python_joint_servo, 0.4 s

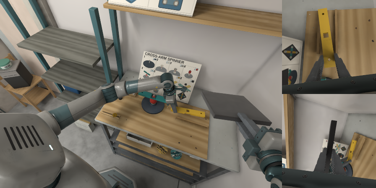R joints 34 57 30 131 -100 96 106, 522 -445 404, 88 29 -37, -35 -12 -93, 16. L joints 73 -5 -63 66 -115 86 -10, 684 -203 81, 11 -36 -93, -96 -28 0, 36. Torso joints 696. Camera 119 -234 851, 56 29 -77, 48 -88 2
right.servo_j([0.601, 0.991, 0.520, 2.291, -1.747, 1.674, 1.849])
right.gripper.move(0.016)
left.servo_j([1.269, -0.094, -1.105, 1.158, -2.002, 1.494, -0.182])
left.gripper.move(0.036)
torso.move(0.696)

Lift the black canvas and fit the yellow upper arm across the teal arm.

right.servo_j([0.602, 0.990, 0.521, 2.292, -1.748, 1.672, 1.849])
right.gripper.move(0.000)
left.servo_j([1.327, -0.070, -1.069, 1.324, -2.081, 1.623, 0.272])
left.gripper.move(0.025)
